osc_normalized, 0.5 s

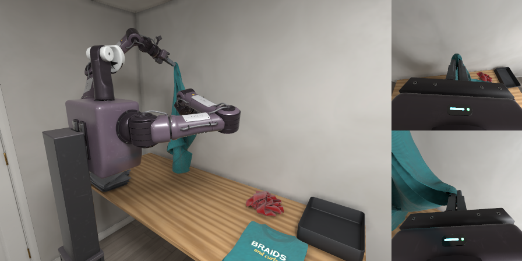R 616 -51 610, 98 12 -19, 20 -82 54, 2. L 607 187 878, 87 -15 -46, -17 -99 0, 5. Base. Camera -324 -789 779, 74 63 -24, 65 -76 0

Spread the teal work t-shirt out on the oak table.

[-0.006, -0.312, 0.249, -0.421, 0.038, 0.217, 0.99, 0.015, 0.014, -0.217, 0.031, 0.166, -0.042, 0.87, 0.000, 0.000, 0.000]
